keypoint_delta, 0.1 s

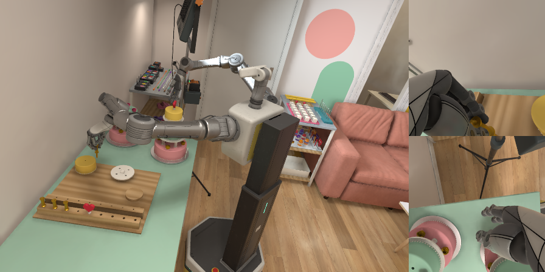R -164 686 1719, -69 41 -59, 31 91 27, 45, tips 26 88 116, 35 145 115, 6 155 121, -23 146 116. L -432 801 1139, -3 100 -3, 77 5 64, 5, tips 16 -38 134, 26 -58 136, 7 -59 135, -11 -47 60. Base. Camera 1027, 7 50 86, 99 -15 0

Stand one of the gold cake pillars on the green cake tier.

R500500500502504501499496499t500501500m500500500r500500500 L500485556497501498503501505t501487496i498508497m500506497r500500500 B500500500
